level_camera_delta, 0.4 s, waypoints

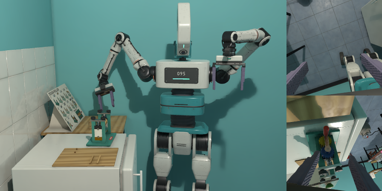R -240 442 1990, 18 66 -73, 94 -33 -6, 70. L 438 261 1606, 0 100 0, -98 0 22, 128. Base. Camera 607, 0 18 98, 100 1 0

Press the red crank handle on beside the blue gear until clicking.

R500488506499500500500 L500500500
